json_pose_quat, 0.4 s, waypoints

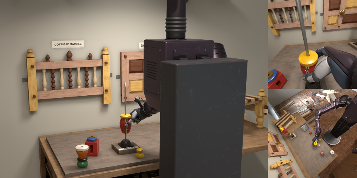R 594 -66 156, 28 65 -70, 92 -39 0, 52, tips 12 7 105, 20 73 106, 5 72 105, -8 34 48, -18 34 43. Base. Camera -898 576 631, 89 -41 -19, -42 -91 0
{"arm": {"position": [0.594, -0.066, 0.156], "rotation": [0.212, -0.768, -0.512, -0.321], "gripper": 0.052, "thumb": [0.012, 0.007, 0.105], "index": [0.020, 0.073, 0.106], "middle": [0.005, 0.072, 0.105], "ring": [-0.008, 0.034, 0.048], "little": [-0.018, 0.034, 0.043]}, "base": [0.000, 0.000, 0.000]}

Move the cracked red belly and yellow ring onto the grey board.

{"arm": {"position": [0.595, -0.066, 0.262], "rotation": [0.212, -0.767, -0.513, -0.321], "gripper": 0.037, "thumb": [0.014, 0.017, 0.105], "index": [0.020, 0.069, 0.106], "middle": [0.005, 0.065, 0.104], "ring": [-0.009, 0.035, 0.047], "little": [-0.018, 0.034, 0.044]}}
